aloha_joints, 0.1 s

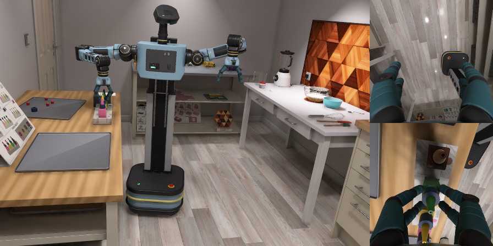R joints 35 86 -37 131 86 -90 -67, 349 -318 951, -1 0 -100, -36 93 1, 27, tips 18 -21 131, 19 22 131, -19 22 131, -19 -22 131. L joints 0 108 15 105 112 -99 110, 388 419 1123, 0 0 -100, 0 -100 0, 112, tips 19 66 131, 19 -66 131, -19 -66 131, -19 66 131. Torso joints 703. Base. Camera 2204 143 1482, -94 2 -33, 0 100 7
[0.007, 1.891, 0.264, 1.837, 1.956, -1.735, 1.912, 1.00, 0.019, 0.066, 0.131, 0.019, -0.066, 0.131, -0.019, -0.066, 0.131, -0.019, 0.066, 0.131, 0.604, 1.500, -0.654, 2.289, 1.503, -1.575, -1.175, 0.24, 0.018, -0.021, 0.131, 0.019, 0.022, 0.131, -0.019, 0.022, 0.131, -0.019, -0.022, 0.131, 0.703, 0.000, 0.000, 0.000]

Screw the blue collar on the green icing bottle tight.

[0.007, 1.890, 0.264, 1.837, 1.956, -1.735, 1.912, 1.00, 0.019, 0.066, 0.131, 0.019, -0.066, 0.131, -0.019, -0.066, 0.131, -0.019, 0.066, 0.131, 0.603, 1.493, -0.651, 2.289, 1.496, -1.587, -1.835, 0.24, 0.019, -0.022, 0.131, 0.019, 0.023, 0.131, -0.019, 0.022, 0.130, -0.019, -0.021, 0.131, 0.703, 0.000, 0.000, 0.000]
